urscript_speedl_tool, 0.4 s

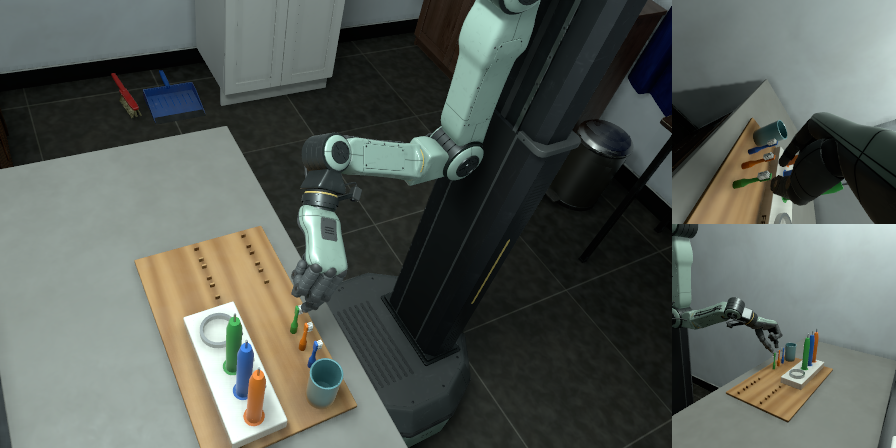R 72 873 599, -34 88 -33, 38 -19 -90, 8, tips 19 37 149, 21 76 150, 8 53 90, -13 48 79. Camera 1836, 11 74 66, 99 -15 0

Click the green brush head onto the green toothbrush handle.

speedl(in_tool([0.005, -0.005, 0.020, 0.00, 0.00, 0.00]), a=5)
rq_move(237)
set_thumb([0.000, 0.000, 0.000])
set_index([0.000, 0.000, 0.000])
set_middle([0.000, 0.000, 0.000])
set_ring([0.000, 0.000, 0.000])
